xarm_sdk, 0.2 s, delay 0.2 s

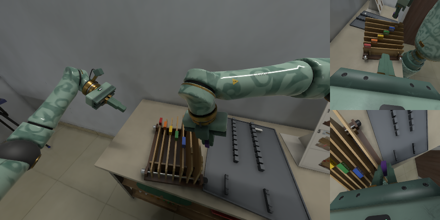R 388 -142 988, -2 -33 -95, -41 -86 30, 12. L 528 175 1009, -27 -82 -50, -95 31 1, 0. Base. Head 0 42. Camera 175 0 1320, 74 0 -67, 0 -100 0
right.set_servo_cartesian([388.5, -141.6, 988.0, 162.1, -6.7, -23.6])
right.set_gripper_position(94)
left.set_servo_cartesian([527.8, 174.5, 1009.0, 178.8, -60.1, -107.0])
left.set_gripper_position(0)
base.move(0.0, 0.0, 0.0)
head.move(0.1, 42.0)

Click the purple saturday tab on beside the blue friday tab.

right.set_servo_cartesian([376.2, -86.5, 987.1, 158.6, -7.7, -6.3])
right.set_gripper_position(4)
left.set_servo_cartesian([527.6, 174.7, 1009.1, 178.8, -60.0, -107.0])
base.move(0.1, 0.1, 0.0)
head.move(0.1, 42.2)
